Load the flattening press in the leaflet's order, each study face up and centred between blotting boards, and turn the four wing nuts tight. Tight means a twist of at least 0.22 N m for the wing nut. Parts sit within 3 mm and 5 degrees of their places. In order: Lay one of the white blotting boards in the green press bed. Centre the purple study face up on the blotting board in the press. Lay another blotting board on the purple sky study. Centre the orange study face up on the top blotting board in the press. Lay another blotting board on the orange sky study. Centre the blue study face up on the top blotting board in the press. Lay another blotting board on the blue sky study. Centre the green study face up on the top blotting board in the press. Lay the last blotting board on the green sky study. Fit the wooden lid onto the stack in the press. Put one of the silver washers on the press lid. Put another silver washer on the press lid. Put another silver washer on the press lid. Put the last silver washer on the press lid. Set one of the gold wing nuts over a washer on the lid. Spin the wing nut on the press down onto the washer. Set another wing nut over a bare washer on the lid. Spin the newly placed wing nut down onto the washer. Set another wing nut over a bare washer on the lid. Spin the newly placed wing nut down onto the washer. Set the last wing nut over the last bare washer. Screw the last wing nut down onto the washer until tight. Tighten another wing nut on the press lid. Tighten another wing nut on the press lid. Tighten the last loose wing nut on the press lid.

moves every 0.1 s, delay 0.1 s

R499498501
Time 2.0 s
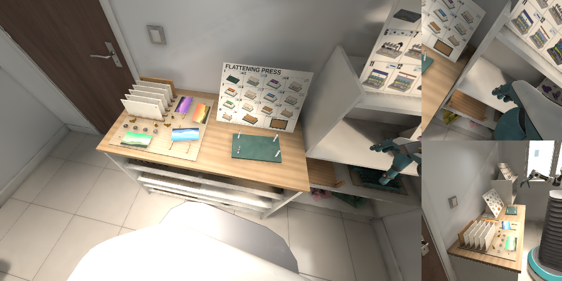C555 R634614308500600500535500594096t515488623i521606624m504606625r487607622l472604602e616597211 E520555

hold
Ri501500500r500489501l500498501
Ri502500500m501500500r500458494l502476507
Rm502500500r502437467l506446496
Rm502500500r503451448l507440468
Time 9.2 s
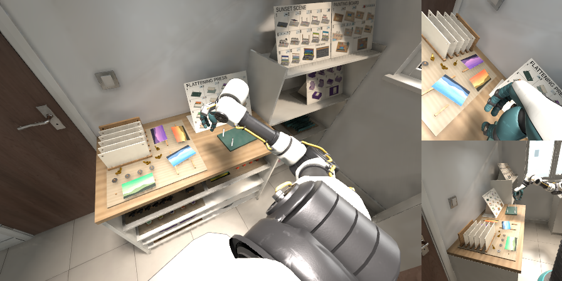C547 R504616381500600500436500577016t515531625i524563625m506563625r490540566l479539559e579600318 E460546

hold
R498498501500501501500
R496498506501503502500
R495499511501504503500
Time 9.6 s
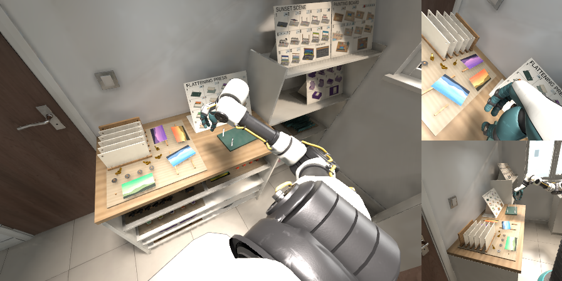C547 R504616381500600500436500577016t515531625i524563625m506563625r490540566l479539559e579600318 E460546

R495501516501506505500
R494502520501508506500
R492503523500509507500
R489505525500510508500
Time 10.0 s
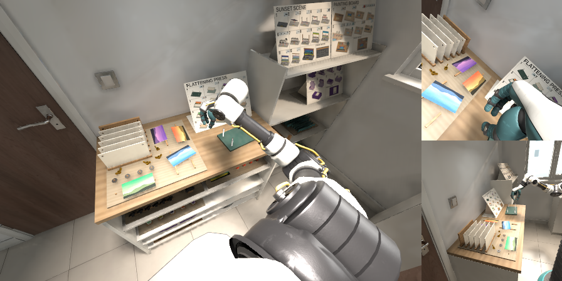C547 R503616386494600501442496581016t515531625i524563625m506563625r490540566l479539559e573605318 E460546

R487507526500511508500
R483510526499512508500
R478511525499512508500
R471514522498511508500
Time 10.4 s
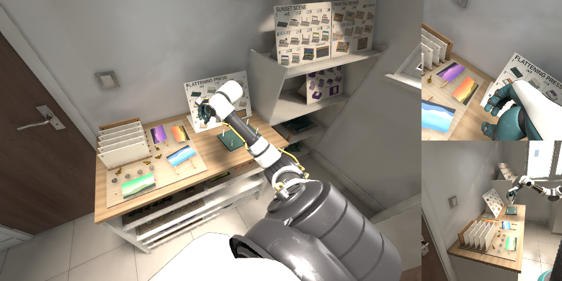C547 R498619397483599502455491589016t515531625i524563625m506563625r490540566l479539559e559612319 E460546

R465515518497510507500
R459515514496509506500
R451514509496507505500
R444513503496505504500
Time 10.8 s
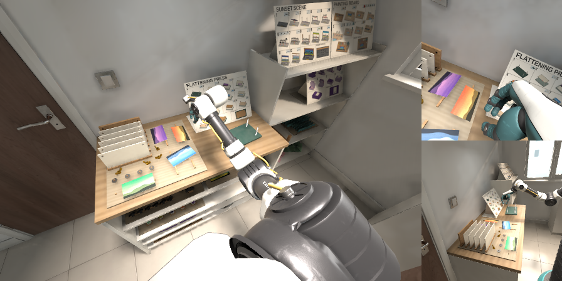C547 R483626407472596500471492595016t515531625i524563625m506563625r490540566l479539559e538616319 E460546

R438510497496503502500
R434506490496501501500
R430502484497500500500
R429498479498498500500
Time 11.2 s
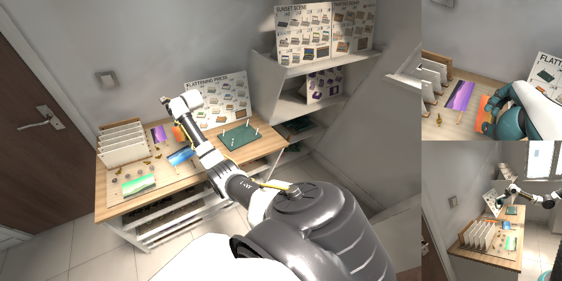C547 R462631407468595495476497597016t515531625i524563625m506563625r490540566l479539559e513614317 E460546

R430493475498496499500
R433489472499495498500
R438487470500494498500
R444486468501494498500
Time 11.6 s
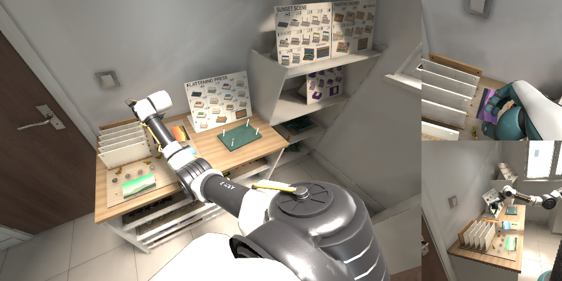C547 R431630397470595490471501596016t515531625i524563625m506563625r490540566l479539559e492605312 E460546

R451485470502494498500
R458485472502495498500
R466487475501495498500
R473488479501496498500
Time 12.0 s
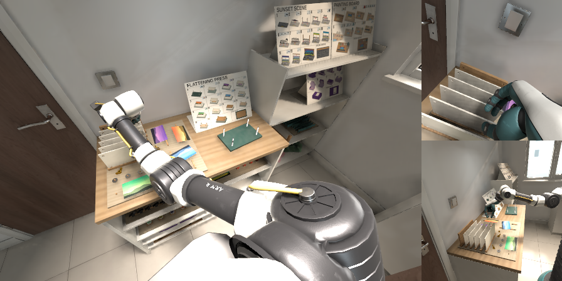C547 R412625387473596489464501593016t515531625i524563625m506563625r490540566l479539559e479597306 E460546

R482491485501497499500
R490494491501498500500
hold
R499498498
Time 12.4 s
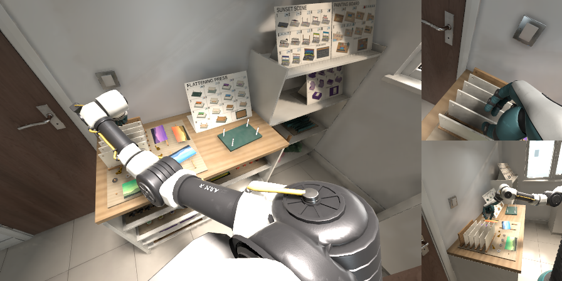C547 R402622380476596489459500591016t515531625i524563625m506563625r490540566l479539559e475593304 E460546

hold
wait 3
R501498498
R502498497
hold
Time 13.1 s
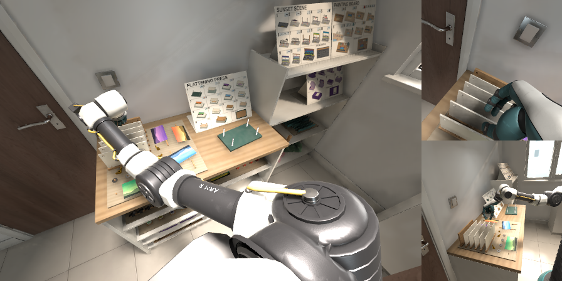C547 R401622379476596489459500591016t515531625i524563625m506563625r490540566l479539559e475593303 E460546

hold
hold
R500505500498499500500
R501513501497498501500
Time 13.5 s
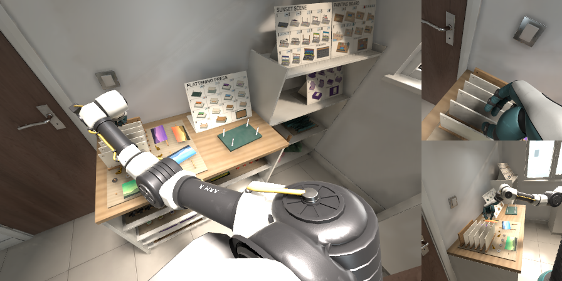C547 R402622379476596489459500591016t515531625i524563625m506563625r490540566l479539559e475593303 E460546

R502526501
R502536499
R501535496502500499500
R499524495504501498500
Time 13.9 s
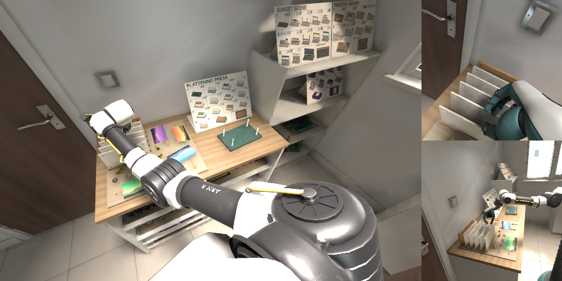C547 R402632380476596486457503590016t515531625i524563625m506563625r490540566l479539559e477595304 E460546

R499512495
R499503497501501500500
hold
hold
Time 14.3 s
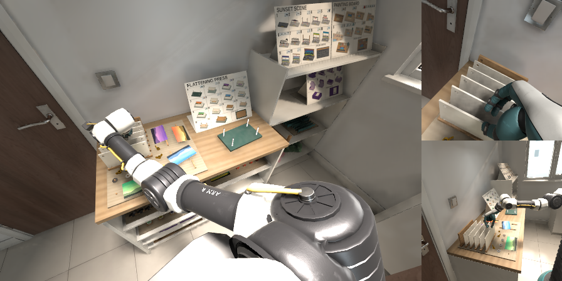C547 R402639379477597489458500591016t515531625i524563625m506563625r490540566l479539559e477598302 E460546

hold
hold
R500504497
R500510495
R501517494
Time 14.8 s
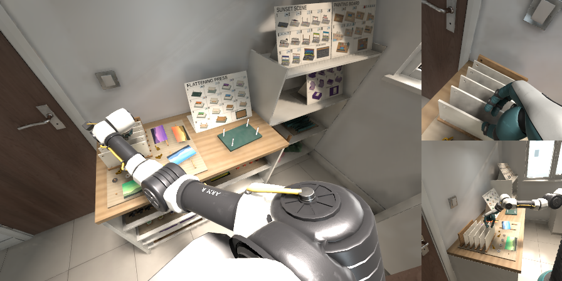C547 R402639379477597489458500591016t515531625i524563625m506563625r490540566l479539559e477598302 E460546

R500519496
R500517498501501500500
R500512499t500506500i500495500m500495500
R500505499
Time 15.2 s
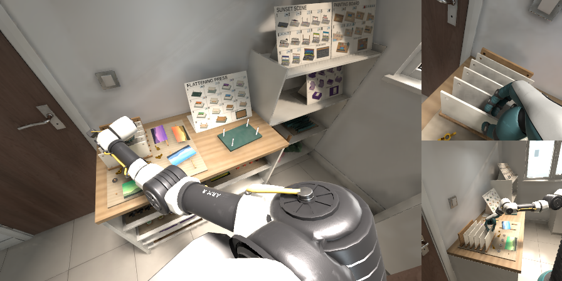C547 R402647378477597489459500591016t515531625i524563625m506563625r490540566l479539559e478599301 E460546

R500501500t500506500i500495500m500495500
R500498500500500500500t500505500i500494500m500495500
Rt500505500i500495500m500495500
Rt500505500i500494500m500495500
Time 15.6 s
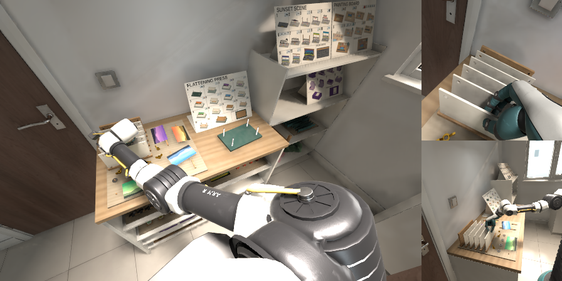C547 R402649378477597490459500591003t515538625i524556626m506557625r490540566l479539559e478599302 E460546

Rt500507498i499496499m500498499r500500499
Rt502519492i498491496m500493496r500500497l500500498
Rt503530485i496487493m499488492
Rt504532484i496485493m499486492r500500497l501500497
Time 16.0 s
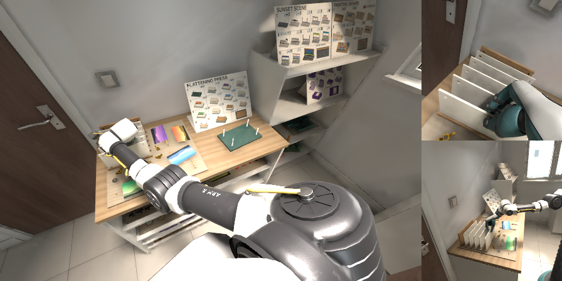C547 R402649378477597490459500591000t515540625i524554626m506554625r490540565l479539559e478599302 E460546

Ri496484492r500500497
Rr500500497l501501498
Ri496484493r500500497l500500498
Rr500500497l500500498
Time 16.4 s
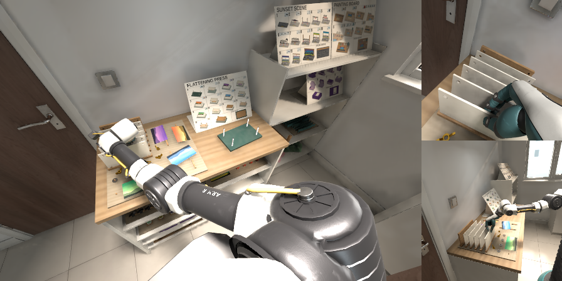C547 R402649378477597490459500591000t516541624i525554625m509554625r490540562l479539556e478599302 E460546

hold
Ri493485493r500501497l500501498
hold
hold
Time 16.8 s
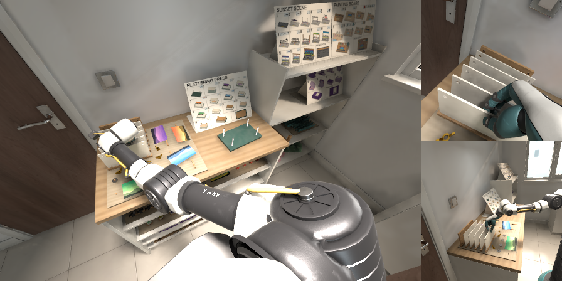C547 R402649378477597490459500591000t516541624i526554626m509554625r490540559l479540553e478599302 E460546

Ri497484493r499501499l500501499
hold
hold
Rm496486492r500502499l500501499
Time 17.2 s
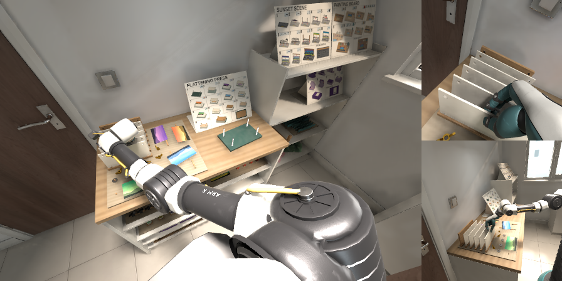C547 R402649378477597490459500591000t516541624i525553626m509554625r490541557l478541552e478599302 E460546

R500497498
R499493498
R501487499499499500500
R506478501498498499500
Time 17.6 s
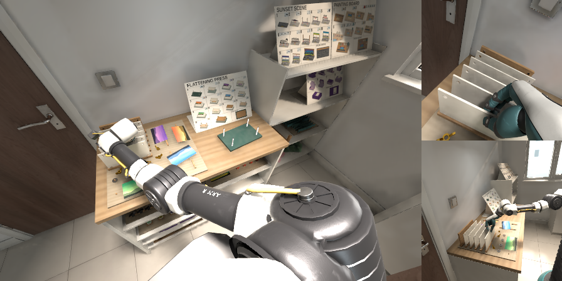C547 R402649378477597490459500591000t516541624i526553626m508554625r490543556l478542551e478599301 E460546

R516474504496494497500
R530476506491488494500
R544479509488481491500t504531484i494486494
R556481510486474489500
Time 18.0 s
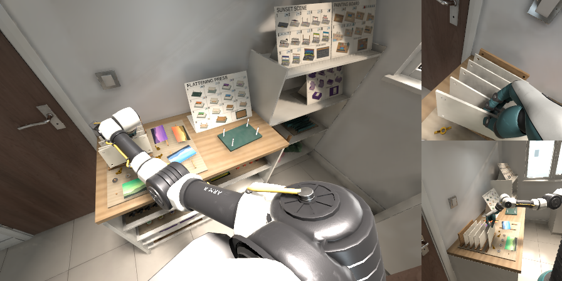C547 R408640380482597482452507587000t516541624i526553625m508554625r490543556l478542551e480598305 E460546

R561484508486468489500
R564486507488464489500i497483492
R563490506491462488500
R563494507494462487500
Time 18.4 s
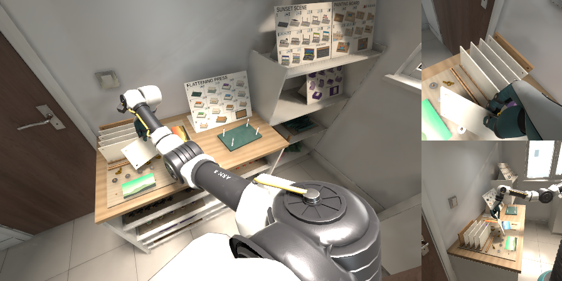C547 R433634382508592463424530558000t516541624i524554626m508554625r490543556l478542551e488592320 E460546

R563498508497463486500i494486494m497485492
R564502509499463485500
R562503511500463485500
R563502513500461485500t505531485i496483492m504490495
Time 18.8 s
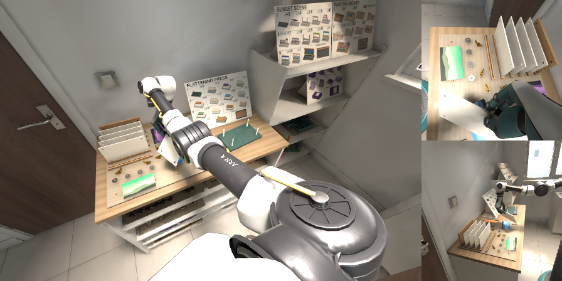C547 R460634387543586472413548512000t515541624i523555626m501553624r490543556l478542551e493583328 E460546

R562500516501461485500
R562499519502461486500i499481491m503490494
R562498521504462488500t502528486i502478491m501489494
R562497522505464490500
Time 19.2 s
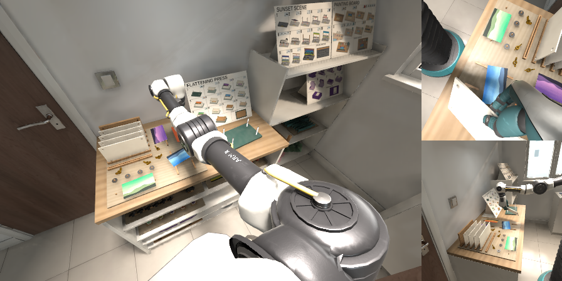C547 R486634395566575504430564468000t518543624i516556626m505552624r490543556l478542551e497582331 E460546

R561497520507466492500
R560497517509469493500t498529486i499480491m497488493
R559499514512470494500
R556500511515471494500
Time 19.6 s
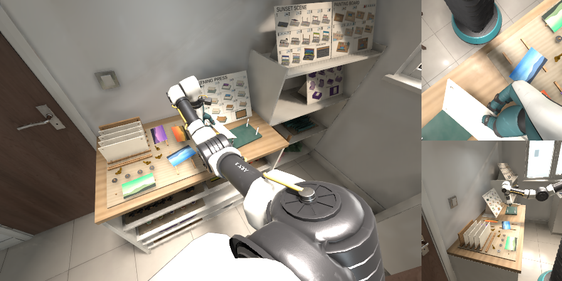C547 R511633406563565543459575448000t519542624i522555626m506553625r490543556l478542551e511600328 E460546

R555502509518470493500t497530485i497482492m502490495
R550505508519470493500
R544508509521470494500t497529485i499480491m503491495
R539512509521471495500i503477489
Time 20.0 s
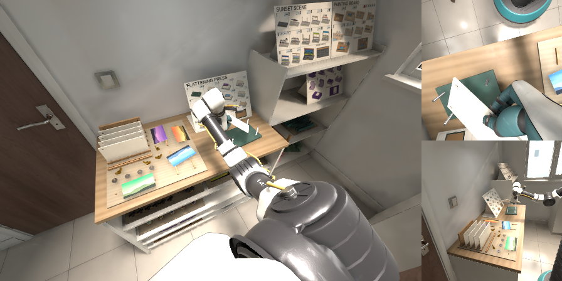C547 R532634412542545579488589456000t517542624i516556626m504551624r490543556l478542551e539616319 E460546

R535517508520472497500t496528485i500478490
R530519508518474500500t495529485i496484493m499487493
R528521506516476503500
R528521503514477504500
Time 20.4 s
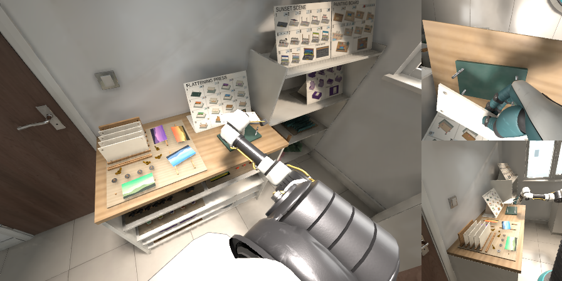C547 R545640417508519598505598481000t518541625i523554626m507554625r490543556l478542551e574614307 E460546

R526520501510480505500
R521519499507483505500
R515517499505489504500
R508516498502494502500t494530485
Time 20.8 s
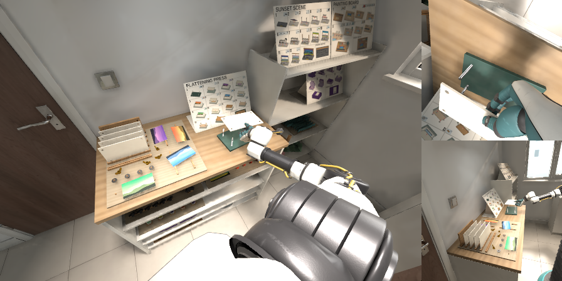C547 R553647418481504598503600496000t518541625i522554626m508553625r490543556l478542551e592603301 E460546

R503512499501498501500
R500508499
R500504499
hold
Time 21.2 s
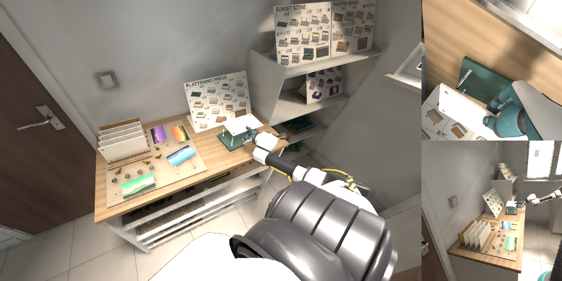C547 R556654418473500596500600500000t517541625i522554626m509553625r490543556l478542551e591605299 E460546

hold
hold
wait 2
R498498500t494530485m496486492
hold
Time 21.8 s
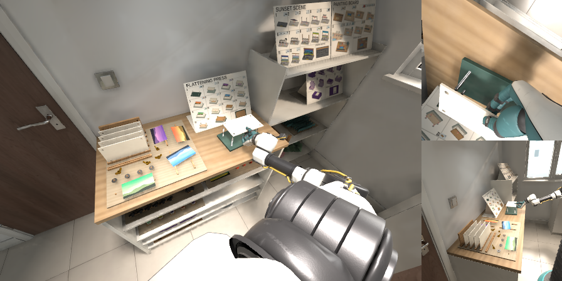C547 R556655418473500596500600500000t517541625i522554626m509553625r490543556l478542551e590605299 E460546

hold
hold
R499499498500499499500
R498499498
R496500497500498498500
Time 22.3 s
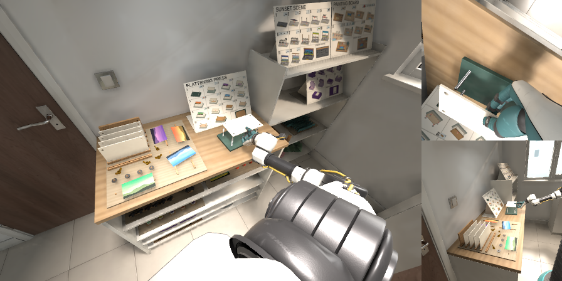C547 R556655418473500596500600500000t517541625i522554626m509553625r490543556l478542551e590606299 E460546

R495501496500498497500
R496501496t493530484
R497500497500499498500
R498499498500499499500
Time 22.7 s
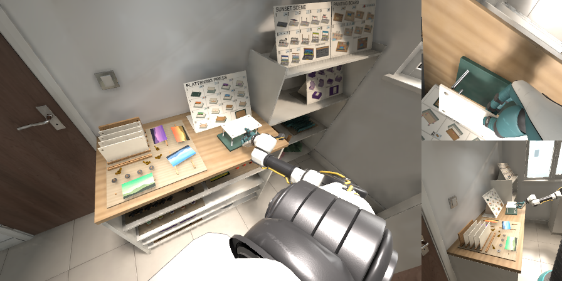C547 R554656417471501596503600500000t517541625i522554626m509553625r490543556l478542551e590607299 E460546

hold
hold
R500501500
R500504500
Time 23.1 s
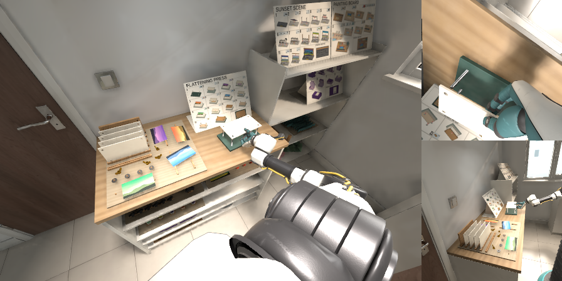C547 R554656416470501595504600500000t516541625i522554626m509553625r490543556l478542551e590607298 E460546

R500506499500500501500
R499507499
R500508499
R499507499
